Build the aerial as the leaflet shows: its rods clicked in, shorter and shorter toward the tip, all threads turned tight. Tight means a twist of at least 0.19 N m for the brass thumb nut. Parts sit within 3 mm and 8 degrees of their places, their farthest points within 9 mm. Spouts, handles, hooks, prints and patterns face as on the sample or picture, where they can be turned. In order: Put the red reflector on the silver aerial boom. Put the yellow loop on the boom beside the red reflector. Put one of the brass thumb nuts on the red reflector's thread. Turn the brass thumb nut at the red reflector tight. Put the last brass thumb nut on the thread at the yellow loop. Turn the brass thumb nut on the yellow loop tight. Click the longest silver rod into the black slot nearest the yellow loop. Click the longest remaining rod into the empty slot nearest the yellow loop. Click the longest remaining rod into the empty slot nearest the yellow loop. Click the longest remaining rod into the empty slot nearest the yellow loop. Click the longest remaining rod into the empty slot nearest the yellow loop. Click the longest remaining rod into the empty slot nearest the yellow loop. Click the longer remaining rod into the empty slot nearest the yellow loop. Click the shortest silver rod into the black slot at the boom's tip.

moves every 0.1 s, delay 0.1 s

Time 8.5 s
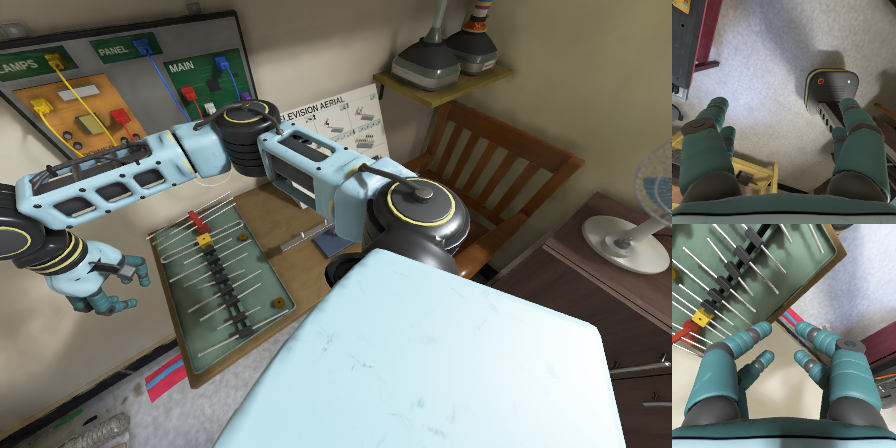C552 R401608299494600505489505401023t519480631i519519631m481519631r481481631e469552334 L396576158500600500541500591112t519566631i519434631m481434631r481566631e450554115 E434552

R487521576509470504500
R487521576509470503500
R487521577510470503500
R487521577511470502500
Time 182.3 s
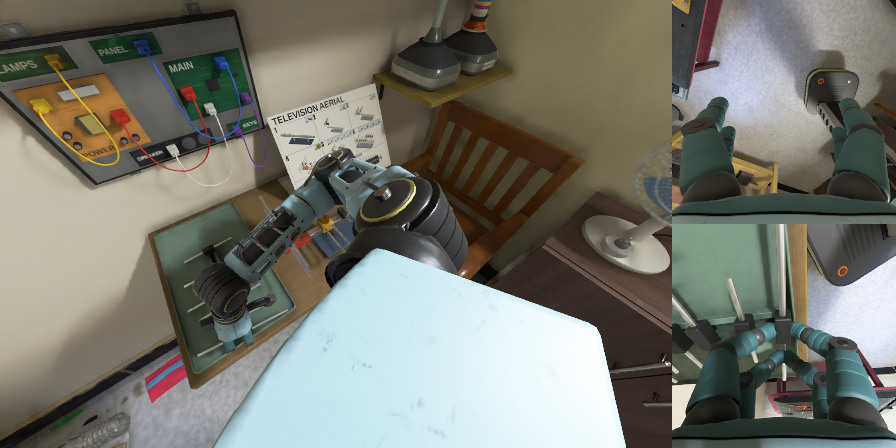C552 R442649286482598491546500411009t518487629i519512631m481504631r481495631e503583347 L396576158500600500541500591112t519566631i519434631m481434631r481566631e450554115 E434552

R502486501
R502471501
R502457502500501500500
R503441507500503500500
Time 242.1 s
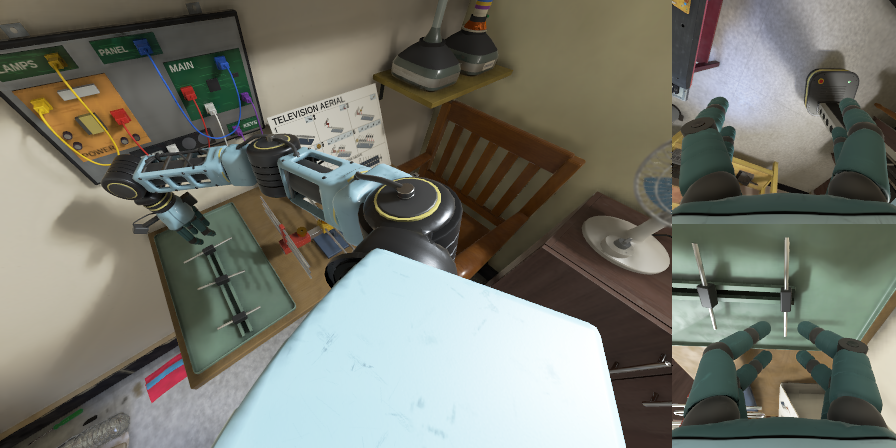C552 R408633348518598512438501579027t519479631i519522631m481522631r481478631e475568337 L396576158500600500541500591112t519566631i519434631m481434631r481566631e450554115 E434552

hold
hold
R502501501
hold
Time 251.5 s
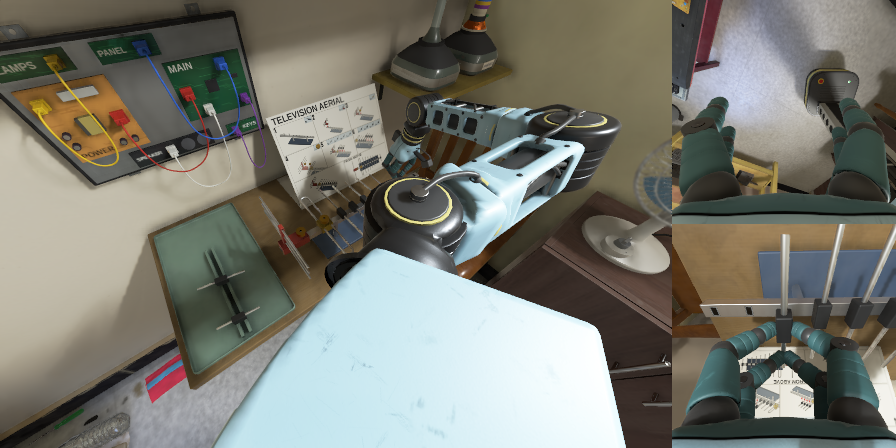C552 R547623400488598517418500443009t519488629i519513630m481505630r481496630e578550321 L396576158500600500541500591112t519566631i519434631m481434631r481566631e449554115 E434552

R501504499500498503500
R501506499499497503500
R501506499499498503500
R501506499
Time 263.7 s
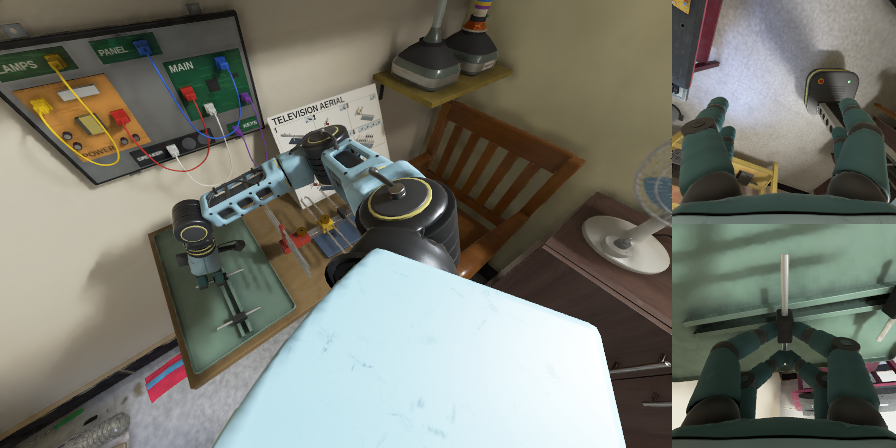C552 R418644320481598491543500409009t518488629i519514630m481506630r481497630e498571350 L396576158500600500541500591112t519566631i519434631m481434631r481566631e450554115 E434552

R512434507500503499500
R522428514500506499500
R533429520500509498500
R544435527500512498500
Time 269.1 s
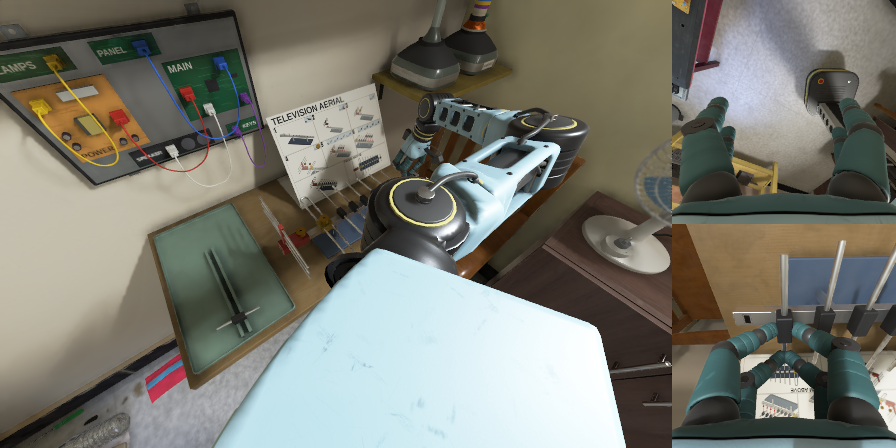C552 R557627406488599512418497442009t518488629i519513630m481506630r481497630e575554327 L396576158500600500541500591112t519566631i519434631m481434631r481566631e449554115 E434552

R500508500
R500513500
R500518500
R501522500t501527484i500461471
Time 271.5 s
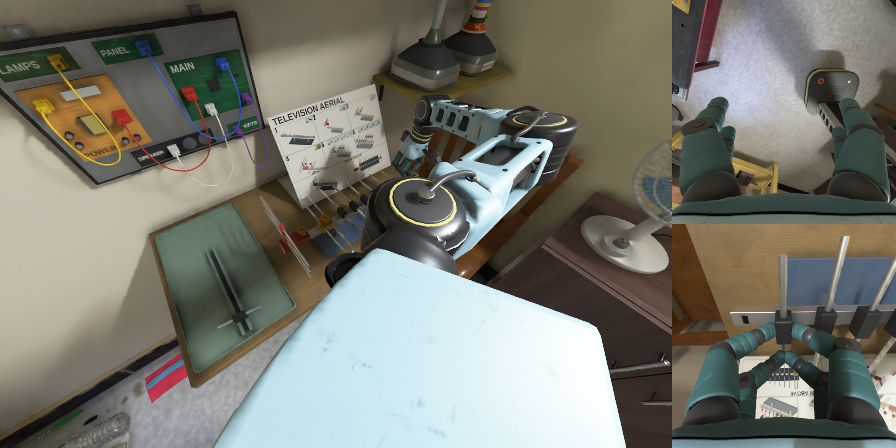C552 R557628408490599511418498442009t519488628i519512628m481506630r481497630e574554330 L396576159500600500542500591112t519566631i519434631m481434631r481566631e449554116 E434552

hold
R502505501
R501503501501500501500
R501501501502500502500
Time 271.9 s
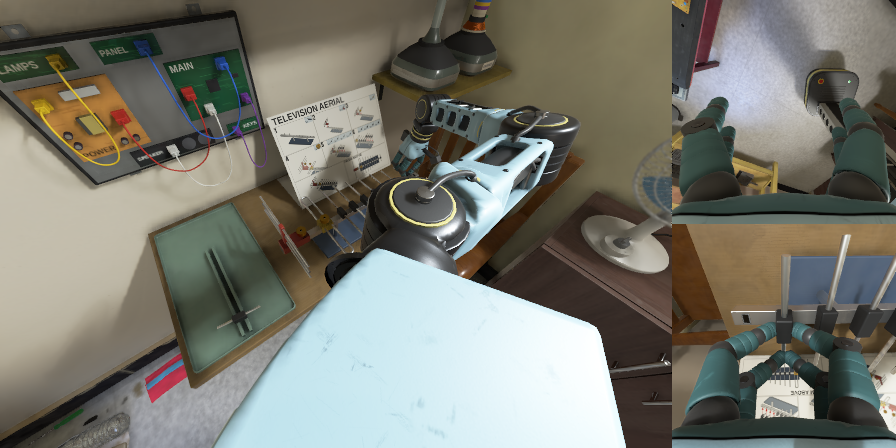C552 R557628408489599511418498442009t519488628i519513629m481506630r481497630e574554329 L396576158500600500541500591112t519566631i519434631m481434631r481566631e449554115 E434552

R502500501504500504500
R502499500507499506500
R502498499510499508500
R502498498511499509500
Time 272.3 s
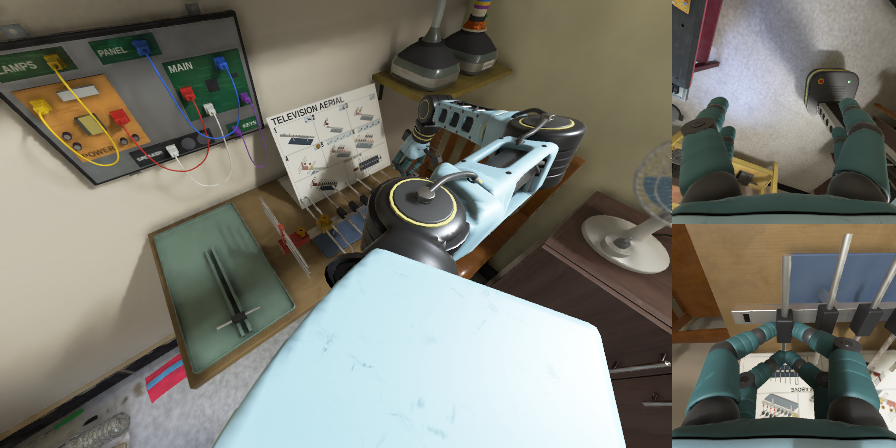C552 R557627407487598514418497442009t519488628i519513629m481506630r481497630e576554327 L396576158500600500541500591112t519566631i519434631m481434631r481566631e449554115 E434552

R502498498510499509500
R502498498509499508500
hold
hold
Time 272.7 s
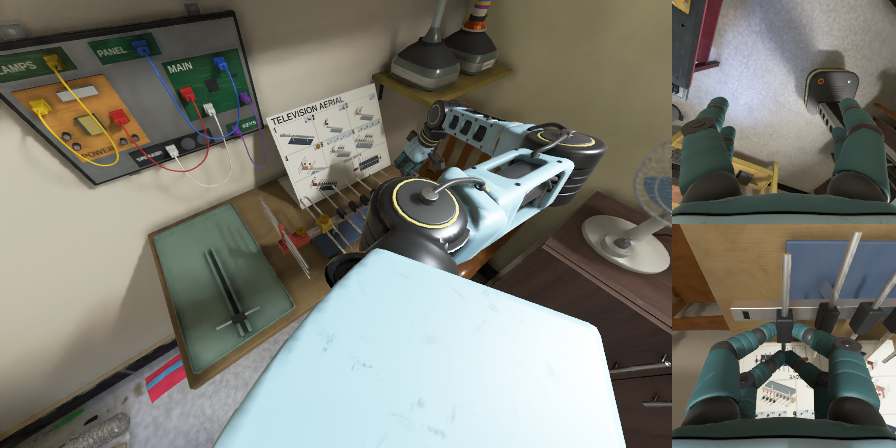C552 R557627407478594524419496441009t519488629i519513629m481506630r481497630e579557320 L396576158500600500541500591112t519566631i519434631m481434631r481566631e449554115 E434552

hold
hold
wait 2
R500499500499500499500
R499499500497500498500
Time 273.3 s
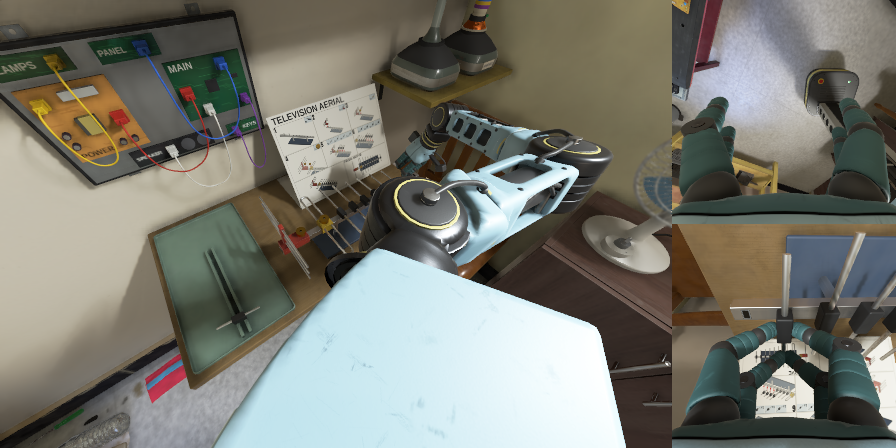C552 R557626407475593527420496441009t519488629i519513629m481506630r481497630e580558318 L396576158500600500541500591112t519566631i519434631m481434631r481566631e449554115 E434552

R498499499494499496500
R498499499493499496500
hold
R499499500497499498500
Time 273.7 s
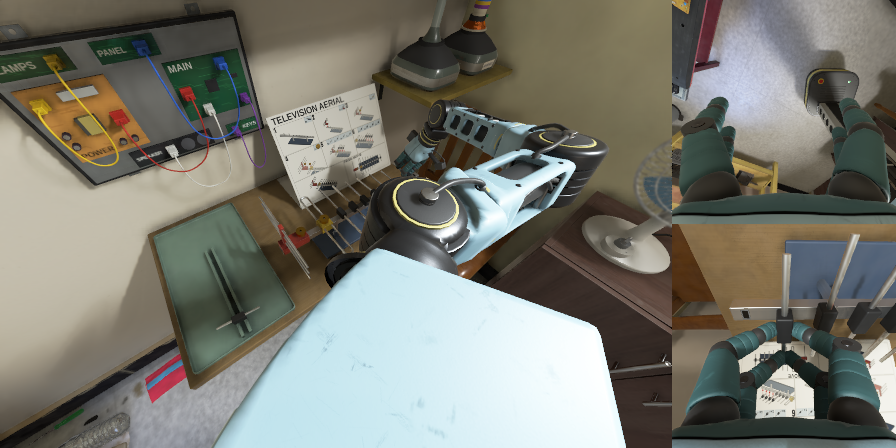C552 R557626406478595522420495440009t519488629i519513629m481506630r481497630e579556321 L396576158500600500541500591112t519566631i519434631m481434631r481566631e449554115 E434552

hold
hold
hold
R500501499500500499500
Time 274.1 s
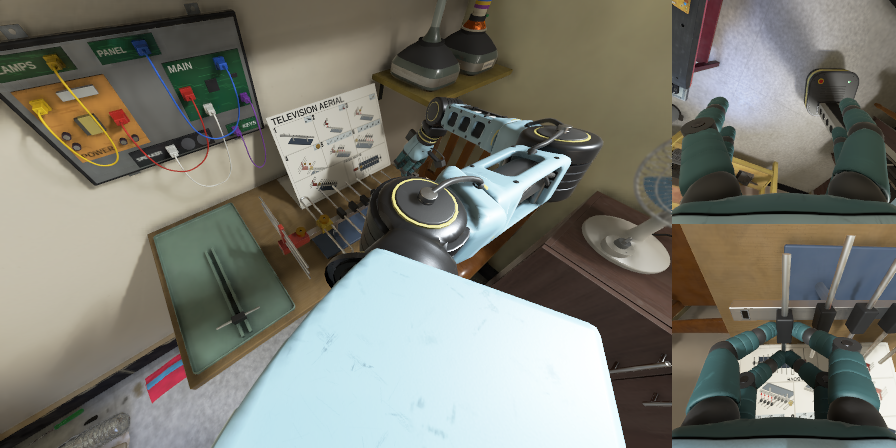C552 R557626406479596520420495440009t519488629i519513629m481506630r481497630e578556322 L396576158500600500541500591112t519566631i519434631m481434631r481566631e449554115 E434552

R500503499500500498500
R500505499
R500505500
R500505500
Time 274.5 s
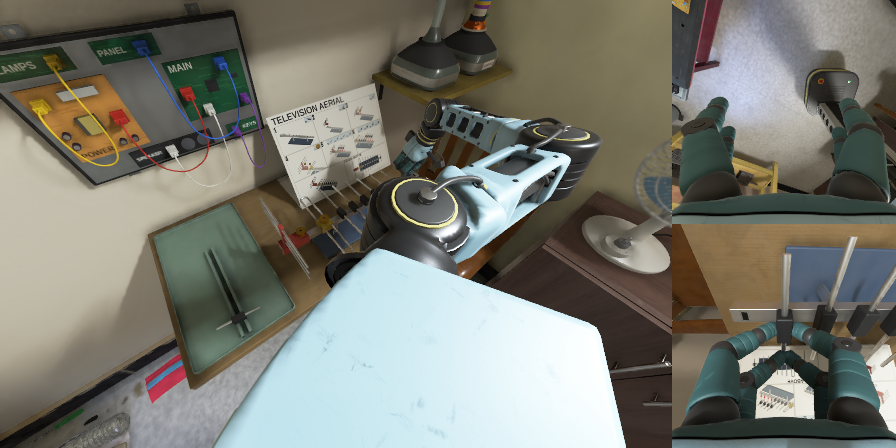C552 R557627406481596519420496440009t519488629i519513629m481506630r481497630e578555322 L396576158500600500541500591112t519566631i519434631m481434631r481566631e449554115 E434552

R500505500
R500507499
R500510499
R500513499
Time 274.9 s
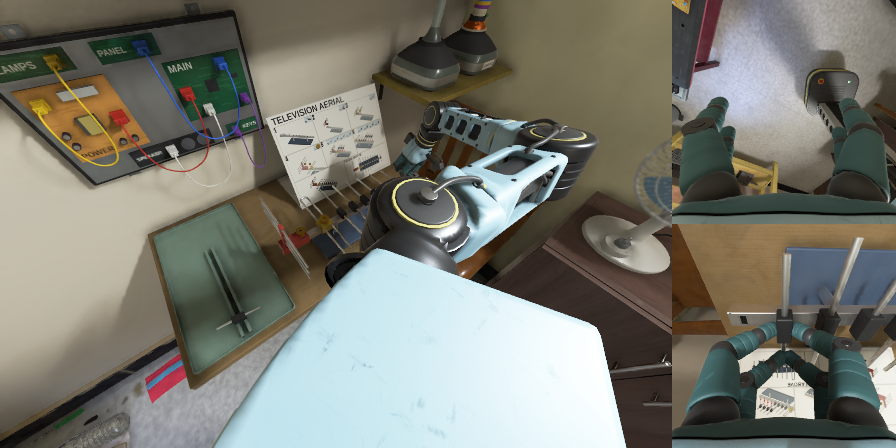C552 R557629406481596519420496440009t519488629i519513629m481506630r481497630e578556323 L396576158500600500541500591112t519566631i519434631m481434631r481566631e449554115 E434552

R501517499
R501517500
R501516500
R501507500
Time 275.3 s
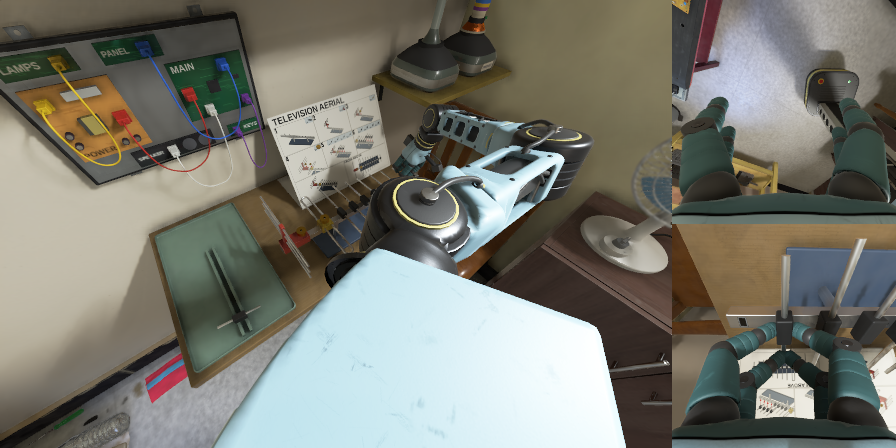C552 R557630408481596520420497440009t519488628i519513629m481506630r481497630e578557325 L396577158500600501541499591112t519566631i519434631m481434631r481566631e450554116 E434552

R501499500
R500498500
R500498500
hold
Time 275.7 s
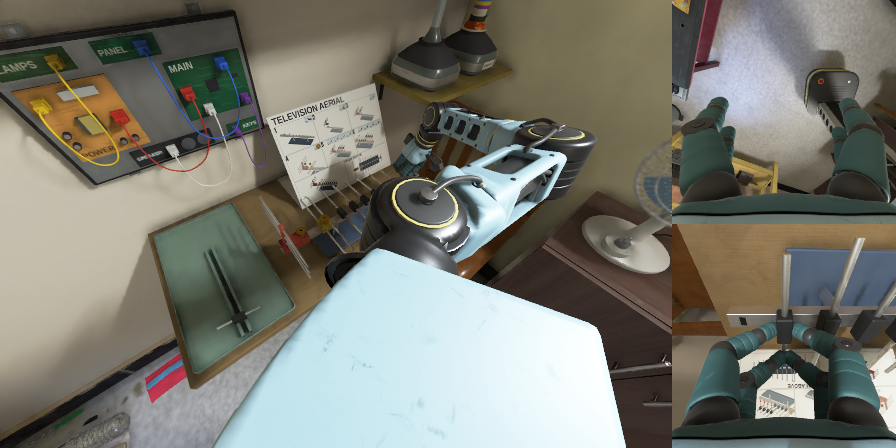C552 R557629406482596519420497440009t519488628i519513629m481506630r481497630e577556323 L396576158500600500542500591112t519566631i519434631m481434631r481566631e449554115 E434552

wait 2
Rt499520489i500468480m500468476r500532475
Rt500507497i500488495m500488494r500512494
Rt500499500i500501500m500501500r500499500
Rt500497500i500503500m500503500r500497500
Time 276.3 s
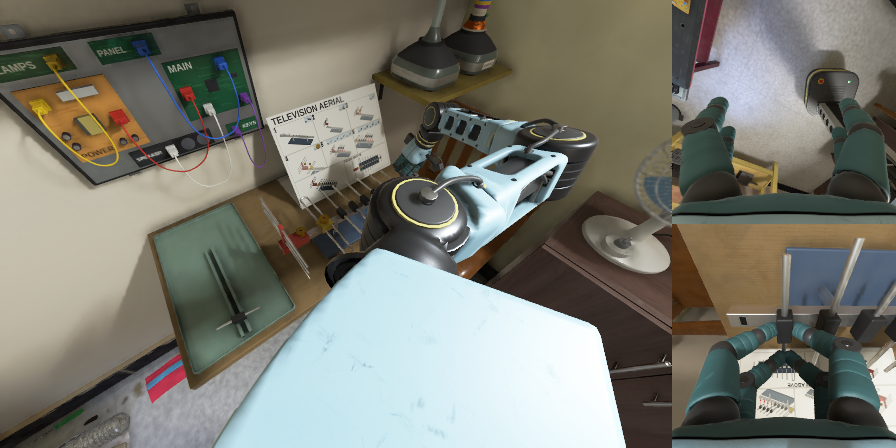C552 R557629406481596519420496440011t519487629i519514629m481507631r481496631e578556323 L396576158500600500541500591112t519566631i519434631m481434631r481566631e449554115 E434552

Rt500495500i500505500m500505500r500495500
R500499500t500491501i500508501m500512500r500485500
Rt500491502i500508501m500512500
Rt500497502i500503501r500488500
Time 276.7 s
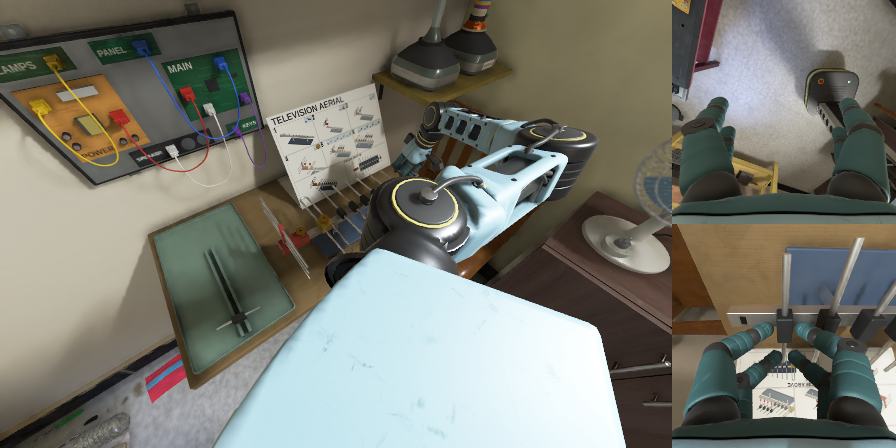C552 R557629406481596519420496440024t519480629i519520630m481514631r481487631e578556323 L396576158500600500541500591112t519566631i519434631m481434631r481566631e449554115 E434552

Ri500500501
hold
R500499499
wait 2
Rt499499500
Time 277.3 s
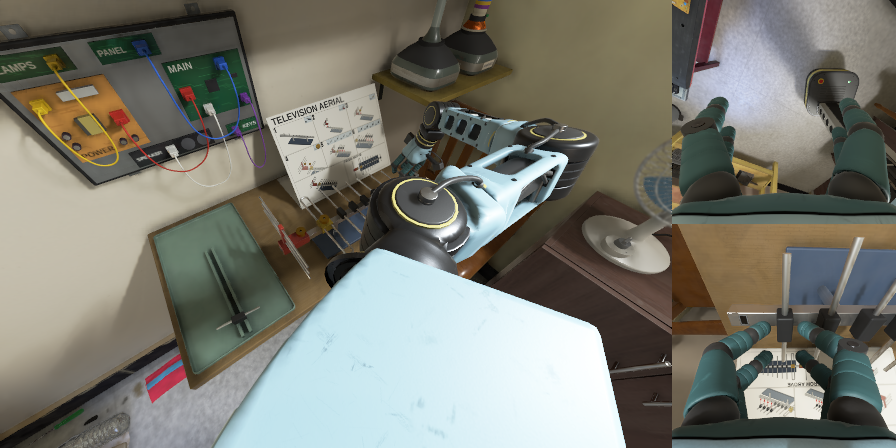C552 R557629406481596519420496440027t519479631i519522631m481521631r481479631e578556323 L396576158500600500541500591112t519566631i519434631m481434631r481566631e449554115 E434552

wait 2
R500494500
R500488500
R500477499
R497468497
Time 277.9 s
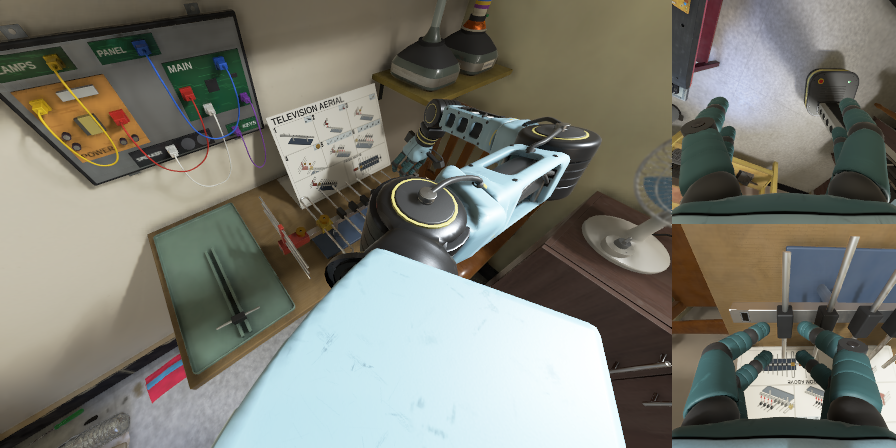C552 R557627406481596520420497440028t518478631i519522631m481521631r481479631e578555322 L396576158500600500541500591112t519566631i519434631m481434631r481566631e449554115 E434552

R489462490500496499500
R478461482499492498500
R464463471499487498500
R452465462499483497500
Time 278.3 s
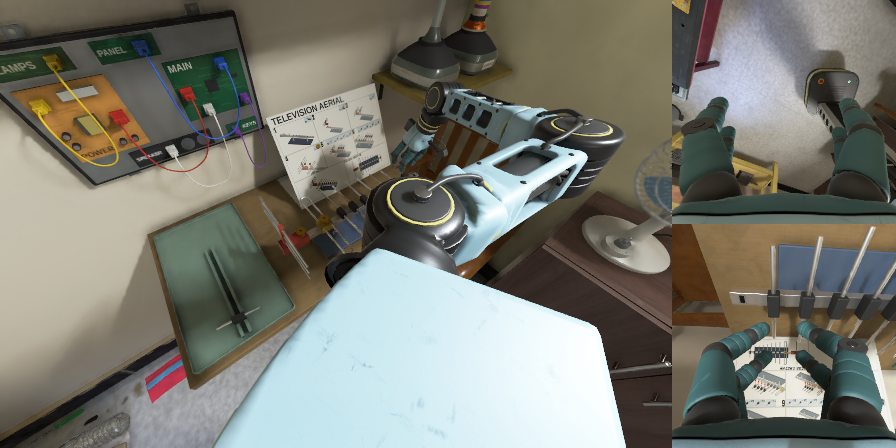C552 R553615403481597518423497436028t518478631i519522631m481521631r481479631e579551320 L396576158500600500541500591112t519566631i519434631m481434631r481566631e449554115 E434552

R443469456500480497500
R438473452500479497500e504491490
R436479449499479497500
R435482448499479498500
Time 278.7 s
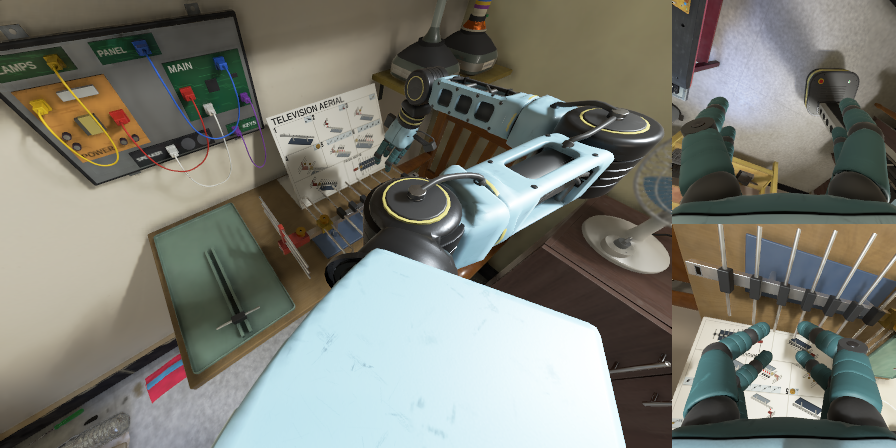C552 R535606390482597515438500422028t518478631i519522631m481521631r481479631e581546316 L396576158500600500541500591112t519566631i519434631m481434631r481566631e449554115 E434552

R434486447499478498500
R434488447499478499500
R434491446498479499500e490499519
R434493446498480499500e486502526
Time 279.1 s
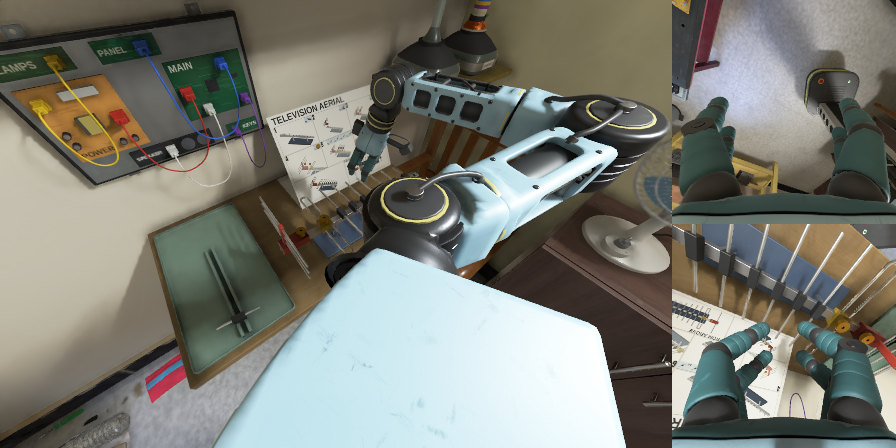C552 R515601374482598511457502410028t518478631i519522631m481521631r481479631e581544316 L396576158500600500541500591112t519566631i519434631m481434631r481566631e449554115 E434552

R434495445498480499500e482503532
R434497444499480500500e476503537
R436499443499480500500e471504541
R436500442499481500500e463504546
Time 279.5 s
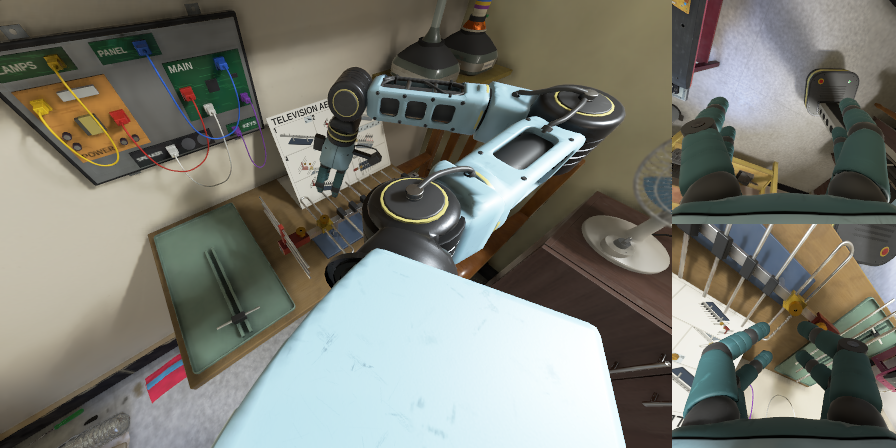C552 R494600358482598506477502403028t518478631i519522631m481521631r481479631e576545325 L396576158500600500541500591112t519566631i519434631m481434631r481566631e449554115 E434552

R438502441499481500500e453507549
R439504440499481500500
R440507438499481501500
R442510437498481501500
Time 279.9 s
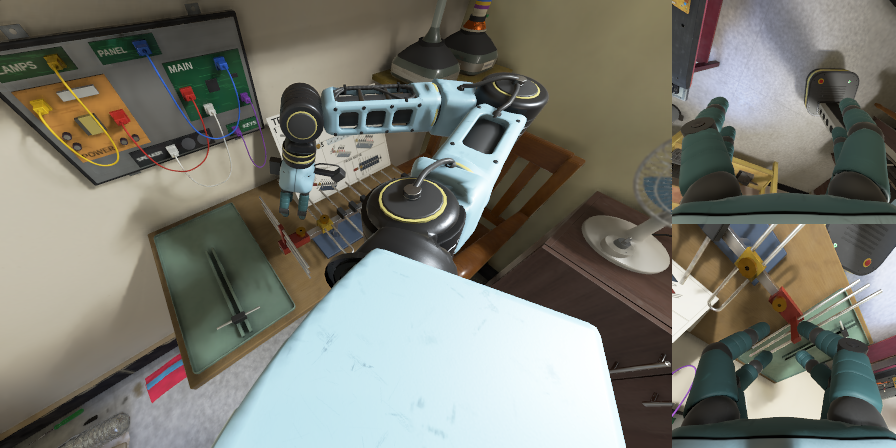C552 R475600340482598502497502400028t518478631i519522631m481521631r481479631e563546340 L396576158500600500541500591112t519566631i519434631m481434631r481566631e449554115 E434552

R444513436498481501500
R445516435499481501500
R447522435499481502500e411522520
R450527436499481502500
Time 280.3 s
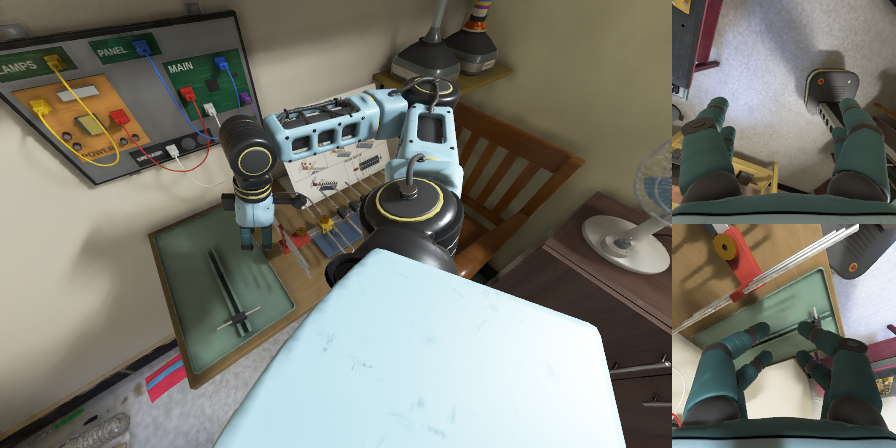C552 R457605321483598498517501401028t518478631i519522631m481521631r481479631e539552353 L396576158500600500541500591112t519566631i519434631m481434631r481566631e449554115 E434552

R453536439499481502500
R458544442499482502500
R466552451499485502500
R474556461499488502500
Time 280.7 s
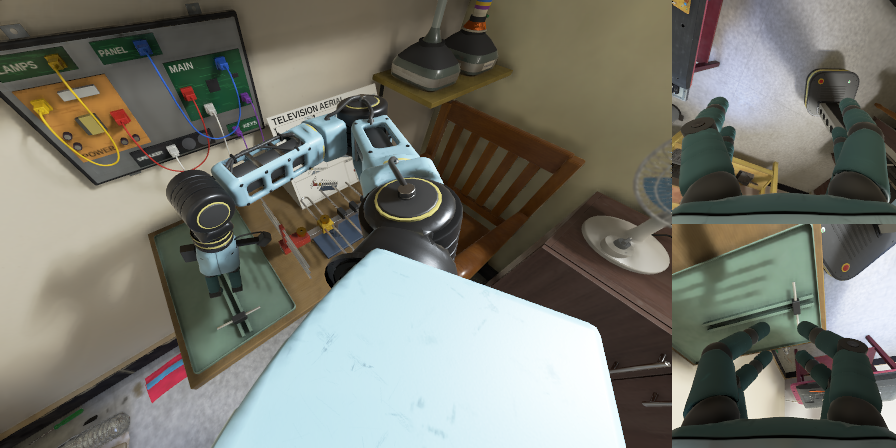C552 R442616303483598494536500407028t518478631i519522631m481521631r481479631e513560356 L396577158500600500541500591112t519566631i519434631m481434631r481566631e450554115 E434552

R483554474499491502500
R490547484
R496537491
R499528495
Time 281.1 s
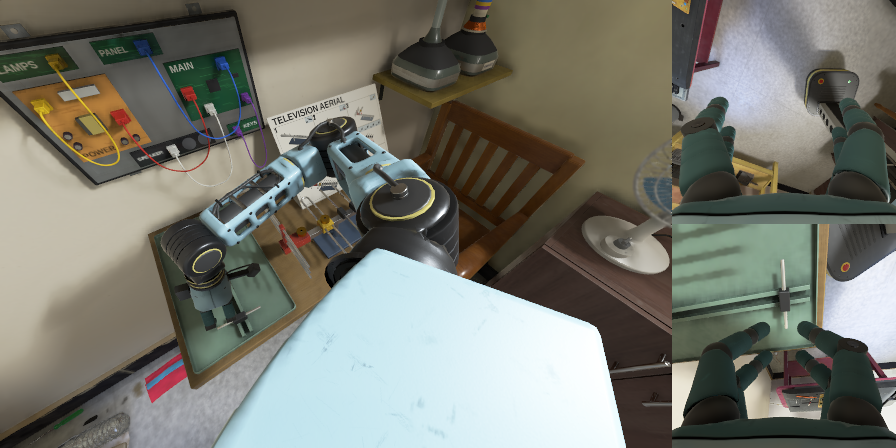C552 R436632294482598491544500410028t518478631i519522631m481521631r481479631e501568352 L396577158500600500541500591112t519566631i519434631m481434631r481566631e450554115 E434552

R500517498
hold
hold
hold
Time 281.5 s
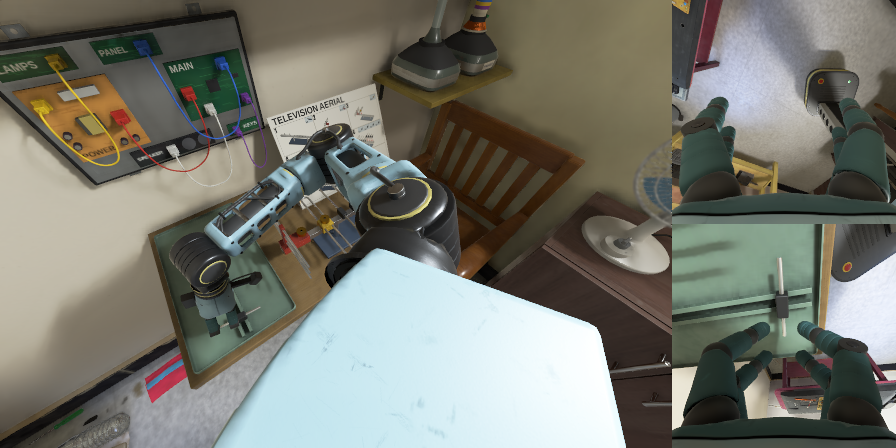C552 R436638294482598491545500411028t518478631i519522631m481521631r481479631e500571351 L396577158500600500541500591112t519566631i519434631m481434631r481566631e450554115 E434552

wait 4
R502500501
hold
hold
hold
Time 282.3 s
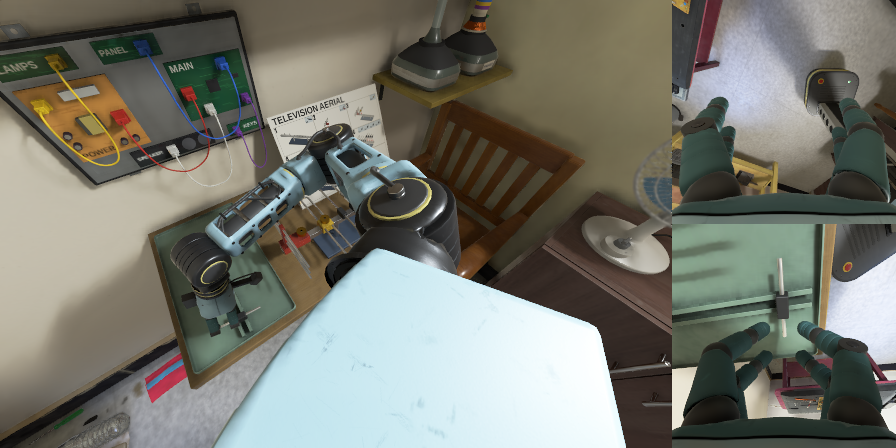C552 R436638294482598491545500411028t518478631i519522631m481521631r481479631e500571351 L396577158500600500541500591112t519566631i519434631m481434631r481566631e450554115 E434552

hold
R501503501500499500500
R501508501500498500500
R502516501500496500500
R502522501500496500500
R502524501
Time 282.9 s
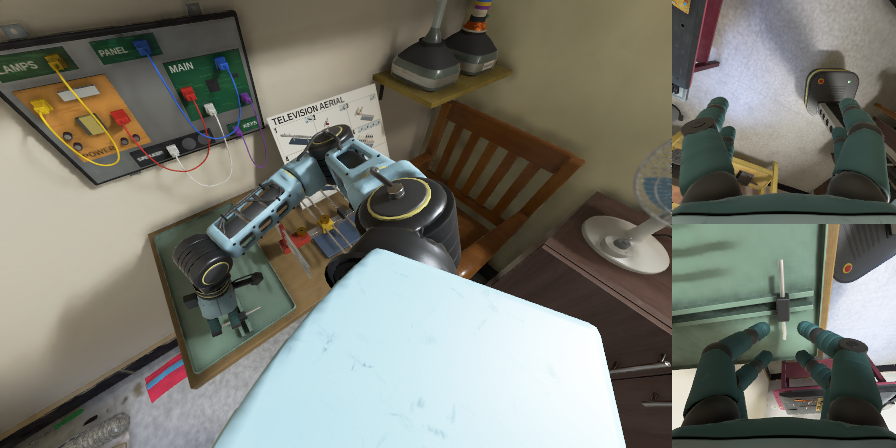C552 R436640294482598491546500411028t518478631i519522631m481521631r481479631e501572351 L396577158500600500541500591112t519566631i519434631m481434631r481566631e450554115 E434552

R502522501500498501500
R502517501
R501512501
R501507500
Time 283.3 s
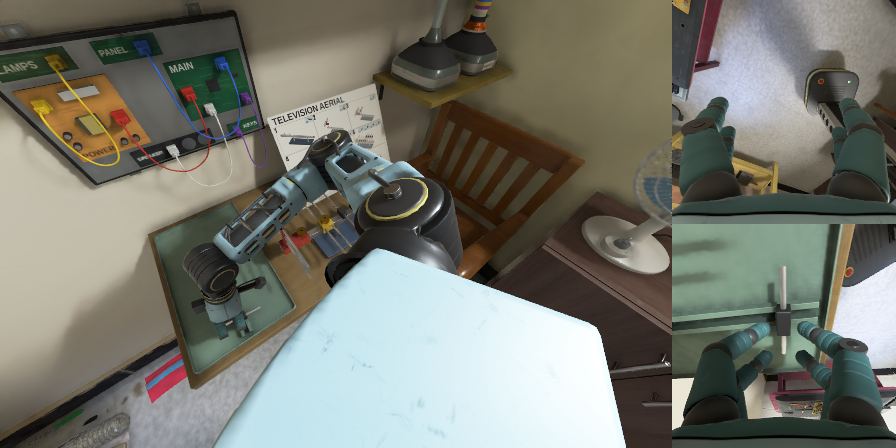C552 R436647294482598490549500413028t518478631i519522631m481521631r481479631e501575350 L396577158500600500541500591112t519566631i519434631m481434631r481566631e450554115 E434552

hold
R501501500
hold
hold
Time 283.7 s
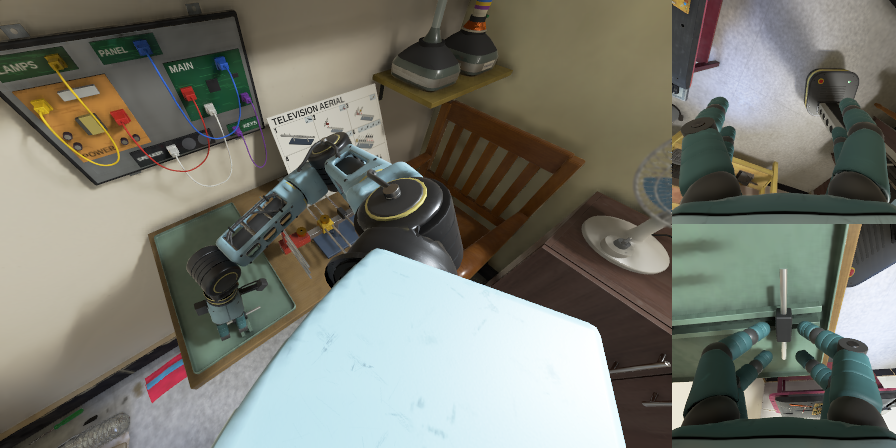C552 R436649294482598490549500413028t518478631i519522631m481521631r481479631e501575349 L396577158500600500541500591112t519566631i519434631m481434631r481566631e450554115 E434552

Rt500505500i500495500m500496500r500504500
hold
R501500500t500505500i500495500m500496500r500504500
Rt500505500i500495500m500496500r500504500
Rt500505500i500495500m500496500r500504500
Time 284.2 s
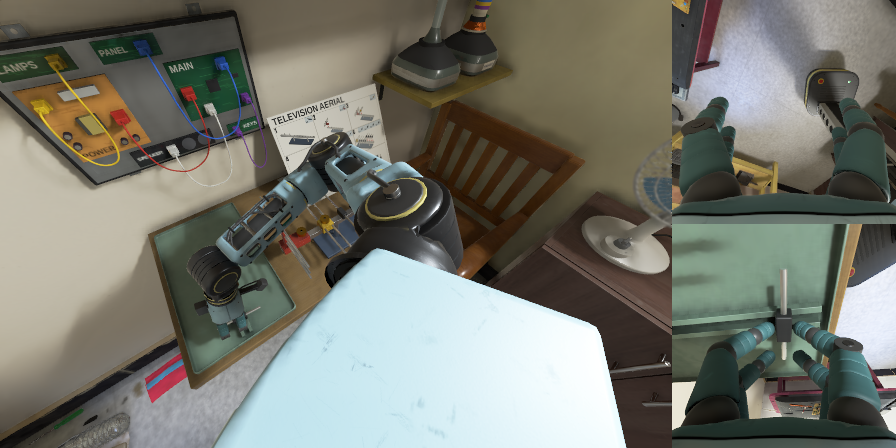C552 R436649294482598490549500413018t518483631i519517631m481518631r481482631e501575349 L396577158500600500541500591112t519566631i519434631m481434631r481566631e450554115 E434552

Rt500505500i500495500m500496500r500504500
Rt501500500i500499500m500496500r500504500
Rm500496500r500504500
Rm500496500r500504500
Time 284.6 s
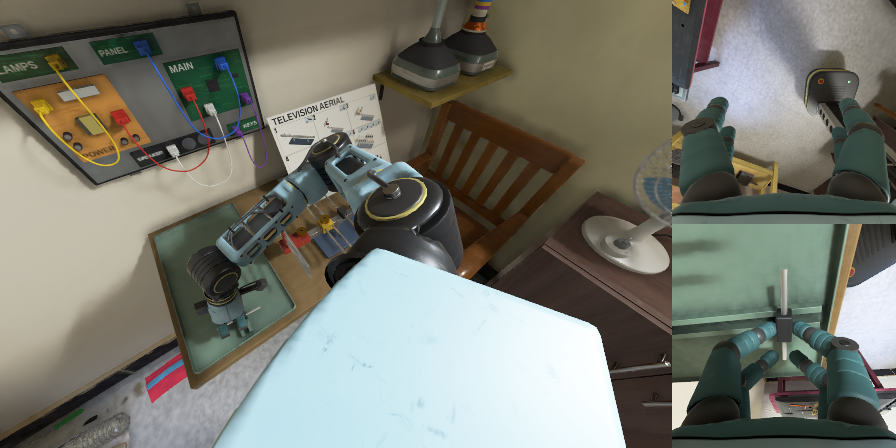C552 R436649294482598490549500413014t518485632i519515632m481513631r481487631e501575349 L396577158500600500541500591112t519566631i519434631m481434631r481566631e450554115 E434552

Rm500496500r500504500
Rm500496500r500504500
Rm500496500r500504500
Rm500498500r500504500
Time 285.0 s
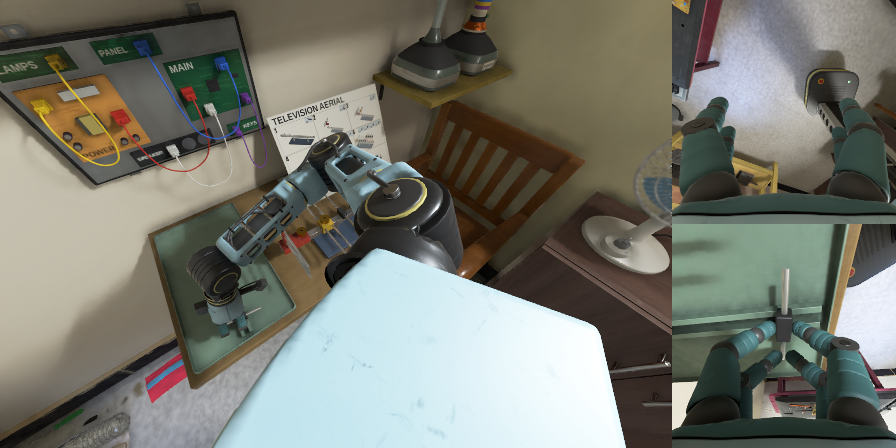C552 R436649294482598490549500413015t519485631i519515632m481509631r481491631e501575349 L396577158500600500541500591112t519566631i519434631m481434631r481566631e450554115 E434552

Rt500512495i500481492m500485492r500515492
Rt500523488i500466479m500470479r500529479
Rt499530481i500457466m500461466r500538466
Ri500458467m500463468r500536468
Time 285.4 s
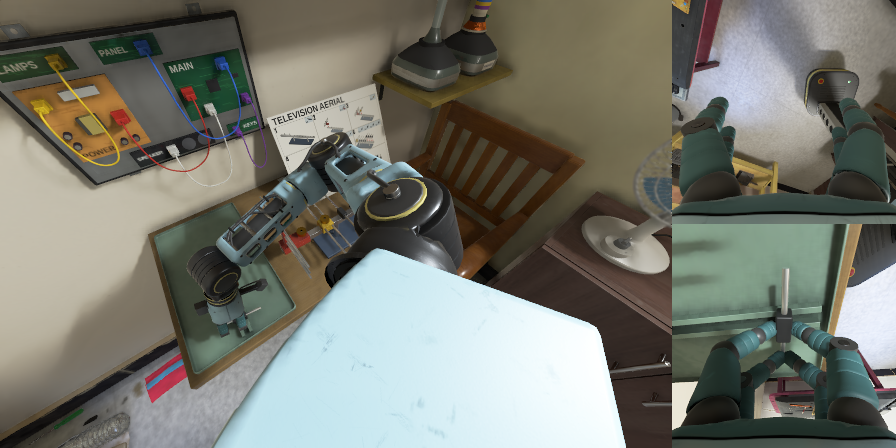C552 R436649294482598490549500413010t519487630i519513631m481505629r481496629e501575349 L396577158500600500541500591112t519566631i519434631m481434631r481566631e450554115 E434552

Rt500528483r500536469
hold
hold
R501493500e498493502
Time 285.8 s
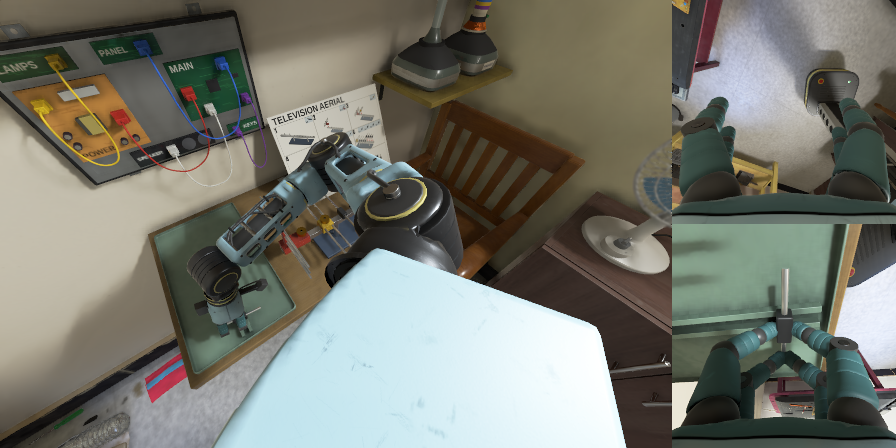C552 R436649294482598490549500413009t519488629i519513631m481505629r481496629e501575349 L396577158500600500541500591112t519566631i519434631m481434631r481566631e450554115 E434552

R501486501e499491503
R502471501
R503457502
R506441507500502499500
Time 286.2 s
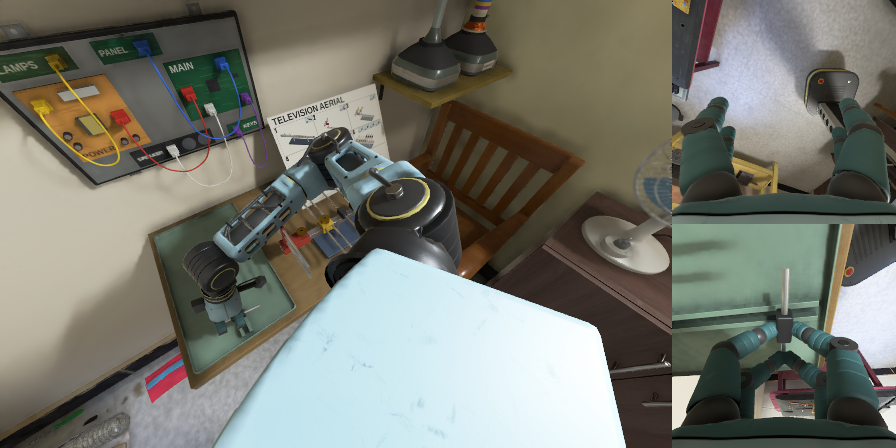C552 R436644294481598490549500413009t519488629i519513631m481505629r481496629e501573350 L396577158500600500541500591112t519566631i519434631m481434631r481566631e450554115 E434552

R512430513500504499500
R520426524500508499500
R529427534500511498500
R538435544500514498500
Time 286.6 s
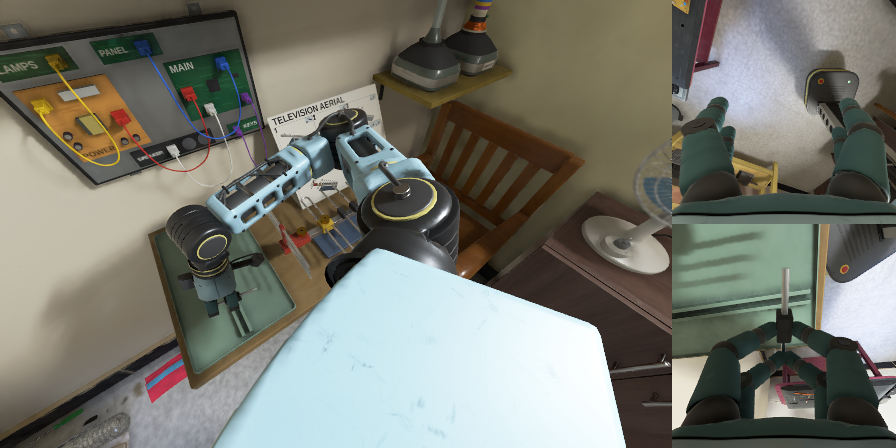C552 R440623299481598491544500410009t519488629i519513631m481505629r481496629e506565354 L396577158500600500541500591112t519566631i519434631m481434631r481566631e450554115 E434552

R545444552500516497500
R550454558500518497500
R554462561500519497500
R557470562501519497500
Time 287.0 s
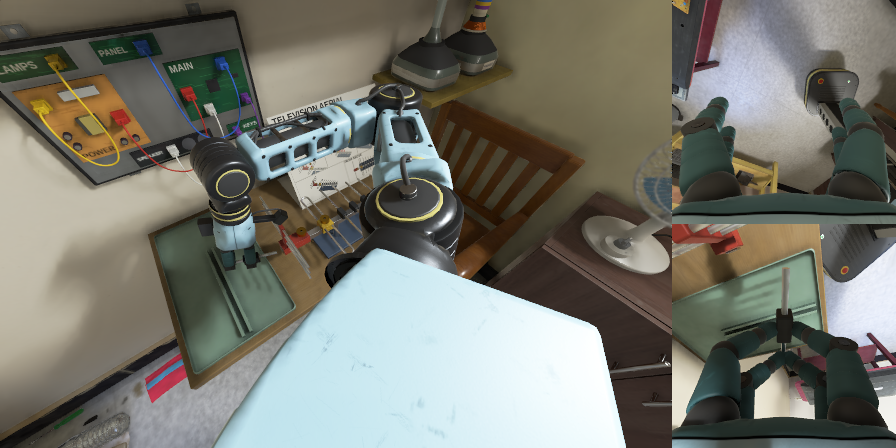C552 R453605315482598494528499404009t519488629i519513631m481505629r481496629e526555356 L396577158500600500541500591112t519566631i519434631m481434631r481566631e450554115 E434552

R560475563501519498500
R562481563501520498500e580485460
R564485563501520498500e573490454
R565489563500520498500e564493451
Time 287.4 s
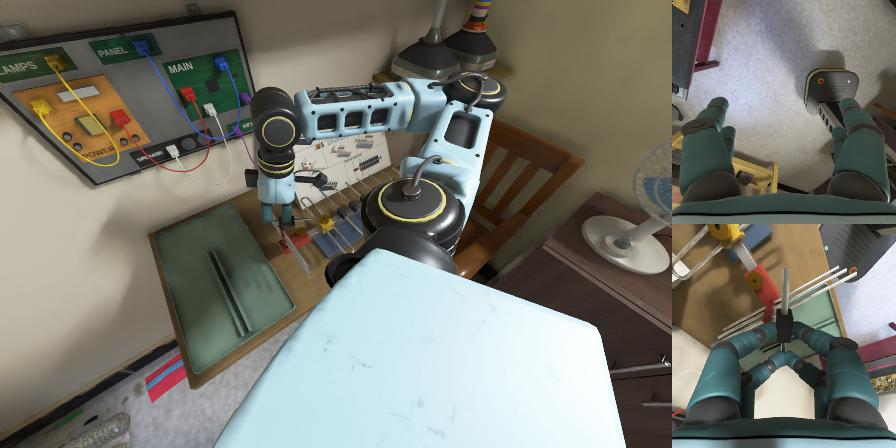C552 R471598334483599498508500400009t519488629i519513631m481505629r481496629e553548347 L396577158500600500541500591112t519566631i519434631m481434631r481566631e449554115 E434552

R567492562500520498500t500527484i500457466e555495450
R568494561501520499500e544498452
R570497560501520499500
R571500558501520499500
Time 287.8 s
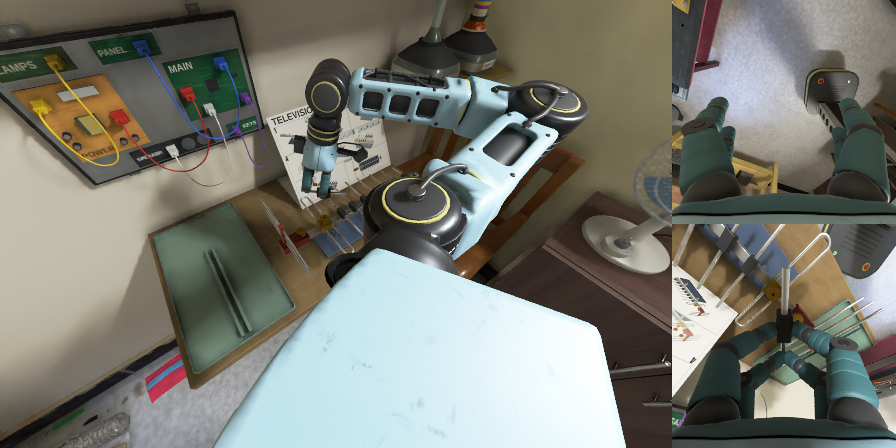C552 R491595354484599502487499401009t519488629i519513631m481505629r481496629e571546332 L396576158500600500541500591112t519566631i519434631m481434631r481566631e449554115 E434552

R572502558501521499500
R572504557502521499500
R572507557502522499500e511501480
R572510556502522499500
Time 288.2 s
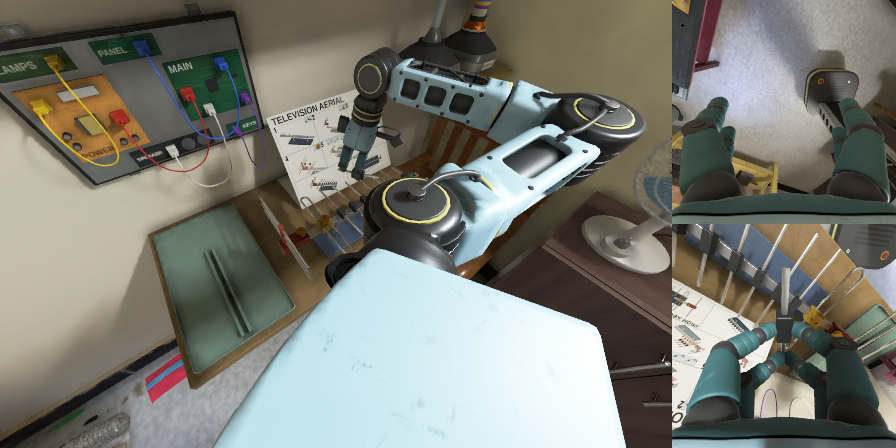C552 R513596371484599505465500406009t519488629i519513631m481505629r481496629e579545320 L396576158500600500541500591112t519566631i519434631m481434631r481566631e449554115 E434552

R572513556502522500500
R572516555502522500500
R571519555502523500500
R570524554502523500500
